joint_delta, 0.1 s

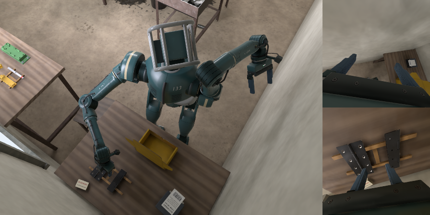R joints 64 37 -74 84 56 -75 64, 575 -210 874, 31 -1 -95, 29 95 8, 52. L joints 156 -8 31 126 44 92 -97, 5 437 1291, 48 43 -76, 78 -60 16, 110. Torso joints 426. Base. Camera 678 202 2227, -40 -17 -90, -34 94 -2

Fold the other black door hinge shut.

R525484471480477424492500 B500500500
